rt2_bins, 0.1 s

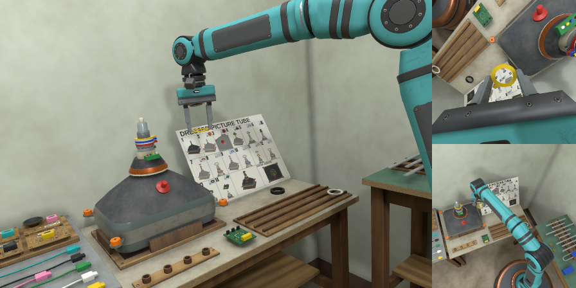R 697 291 292, 0 -1 -100, 32 95 -1, 52. Camera -206 680 433, 88 -43 -20, -45 -89 -10

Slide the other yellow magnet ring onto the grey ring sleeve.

0 130 144 137 128 129 123 153
